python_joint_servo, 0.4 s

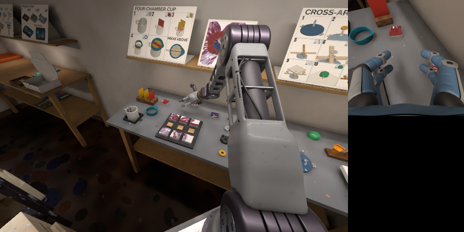R joints 26 56 88 -88 -36 139, 1007 -197 85, 70 31 -64, 41 -91 1, 63, tips 18 -40 147, 18 40 146, -18 40 146, -18 -40 146. Torso joints 445. Base. Head -20 40. Camera 275 161 625, 72 -26 -64, -35 -94 0
arm.servo_j([0.453, 0.981, 1.531, -1.533, -0.626, 2.433])
arm.gripper.move(0.063)
arm.move_thumb(0.018, -0.040, 0.147)
arm.move_index(0.018, 0.040, 0.146)
arm.move_middle(-0.018, 0.040, 0.146)
arm.move_ring(-0.018, -0.040, 0.146)
torso.move(0.445)
base.move(0.000, 0.000, 0.000)
head.move(-0.353, 0.699)

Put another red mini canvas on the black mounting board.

arm.servo_j([0.487, 1.083, 1.352, -1.396, -0.502, 2.503])
arm.move_ring(-0.018, -0.040, 0.147)
